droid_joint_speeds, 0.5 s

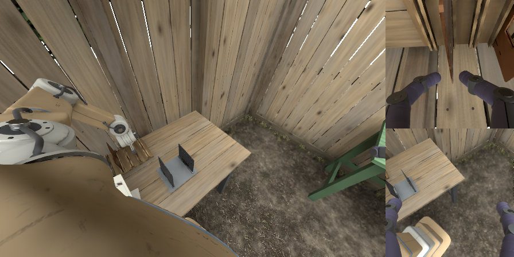R joints 120 50 -60 130 -84 19 -123, 363 -168 614, 49 47 -73, 62 -78 -8, 126, tips 0 -74 146, 0 74 147. L joints 65 77 -121 98 -33 -54 88, 252 656 153, 21 63 -75, -95 30 -1, 24, tips 0 21 146, 0 -20 146. Torso joints 701. Base. Head 36 46. Camera 79 49 771, 56 41 -72, 59 -81 0

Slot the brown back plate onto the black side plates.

[0.00, 0.00, 0.00, 0.00, 0.00, 0.00, 0.00, 0.00, 0.000, 0.000, 0.000, 0.000, 0.000, 0.000, -0.22, -0.24, -0.05, -0.29, 0.21, 0.06, 0.05, 0.96, 0.000, -0.021, 0.001, 0.000, 0.019, 0.000, 0.000, 0.000, 0.000, 0.000, 0.00, 0.00]
